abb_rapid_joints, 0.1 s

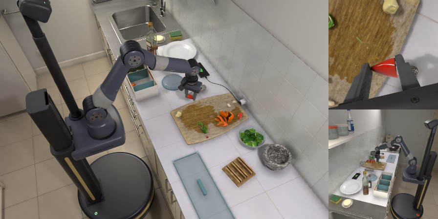R joints 4 45 70 0 66 -44, 589 -32 127, 0 0 -100, -65 76 0, 38. Torso joints 580. Base. Camera 118 -925 1226, 21 60 -77, 93 -37 -4
MoveAbsJ [3.6,44.5,69.7,0.1,65.5,-43.9], vmax, fine, tool0;
g_MoveTo 38.4;
Set_torso [580.0];
Set_base [0.0,0.0,0.0];

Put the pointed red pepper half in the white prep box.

MoveAbsJ [3.6,44.3,69.4,0.1,66.0,-44.0], vmax, fine, tool0;
g_MoveTo 35.0;
